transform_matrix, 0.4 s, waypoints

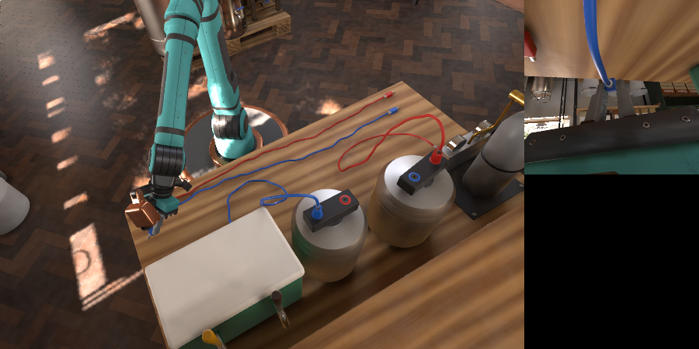R 479 -431 61, 23 -57 -79, 91 42 -3, 16. Camera 1039 -292 893, -53 22 -82, 50 86 -10
matrix: -0.349 0.909 0.230 0.479 0.710 0.416 -0.568 -0.431 -0.612 -0.035 -0.790 0.061; gripper: 0.016

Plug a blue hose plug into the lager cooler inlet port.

matrix: -0.642 0.609 0.466 0.528 0.520 0.792 -0.321 -0.408 -0.564 0.036 -0.825 0.071; gripper: 0.000
